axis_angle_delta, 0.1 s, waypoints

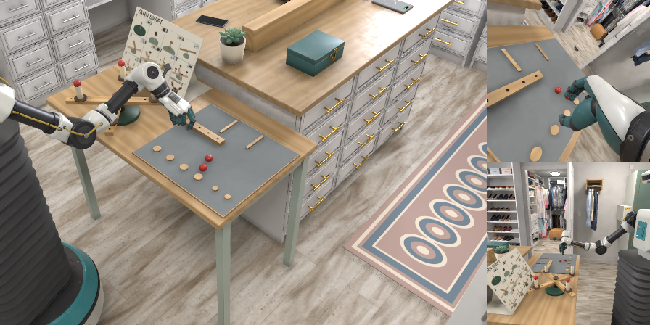R 512 -499 949, 0 0 -100, 11 -99 0, 39, tips 15 20 124, 24 74 125, 6 74 125, -10 41 66, -22 39 60. Base. Camera -651 -1319 2088, 65 32 -69, 45 -89 2

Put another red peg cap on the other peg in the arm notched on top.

position: -2.0 -4.7 -2.0; rotation: 0.28 -0.39 -0.88 0.7; gripper: 3.9; thumb: 0.0 0.0 -0.1; index: 0.0 0.0 0.0; middle: 0.0 0.0 0.0; ring: 0.0 0.0 -0.1; little: 0.0 0.0 0.0
base: 0.0 0.0 -0.1
